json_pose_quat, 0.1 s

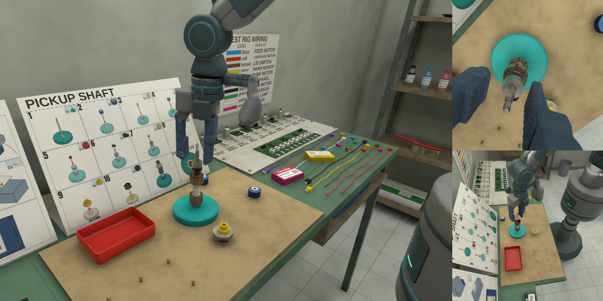R 606 128 960, 0 0 -100, -95 -31 0, 39. Base. Camera 283 630 1248, 43 -80 -41, -87 -50 6
{"arm": {"position": [0.606, 0.128, 0.960], "rotation": [0.001, -0.811, 0.586, -0.001], "gripper": 0.039}, "base": [0.000, 0.000, 0.000]}

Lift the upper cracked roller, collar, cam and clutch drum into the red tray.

{"arm": {"position": [0.605, 0.127, 0.929], "rotation": [0.002, -0.811, 0.586, -0.002]}}
